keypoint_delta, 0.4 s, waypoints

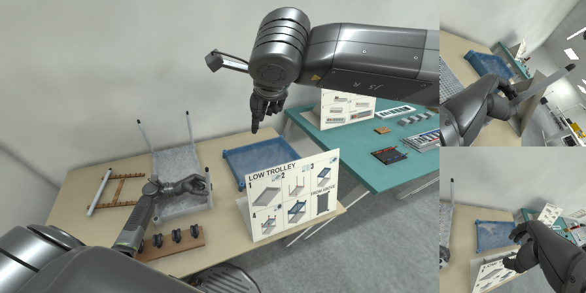R 100 257 347, 0 100 0, 33 0 95, 44, tips 15 17 124, 24 77 125, 6 76 125, -10 40 66, -21 39 60. L -50 572 321, 89 1 -45, -45 0 -89, 12, tips 15 -33 124, 24 -60 125, 7 -60 125, -10 -39 61, -22 -41 52. Base. Head 19 45. Camera 725, 0 71 70, 100 0 0

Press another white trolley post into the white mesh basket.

R500500500500500499500500499t500500500i500500500m500500500r500500500l500500500 L500528500506500510495500489t505462480i497518492m498519491r500499500l501501503 B500500500
